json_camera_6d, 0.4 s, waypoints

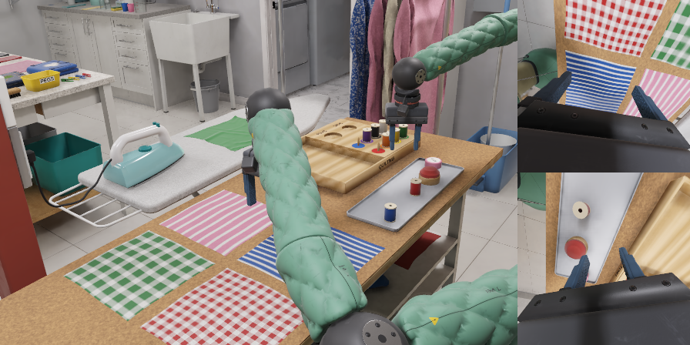R 414 -77 1502, 5 90 43, -99 -1 15, 54. L 30 71 1085, 6 90 43, -75 -24 61, 110. Base. Camera 706, -5 -91 -42
{"right": {"position": [0.414, -0.077, 1.502], "rotation": [-0.141, 0.431, -0.891, -0.989, -0.012, 0.150], "gripper": 0.054}, "left": {"position": [0.030, 0.071, 1.085], "rotation": [-0.656, 0.356, -0.666, -0.753, -0.240, 0.613], "gripper": 0.110}, "base": [0.000, 0.000, 0.000]}

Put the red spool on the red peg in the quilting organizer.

{"right": {"position": [0.431, -0.028, 1.448], "rotation": [-0.140, 0.428, -0.893, -0.989, -0.011, 0.150], "gripper": 0.054}, "left": {"position": [0.030, 0.071, 1.085], "rotation": [-0.656, 0.356, -0.666, -0.752, -0.240, 0.613], "gripper": 0.110}, "base": [0.000, 0.000, 0.000]}
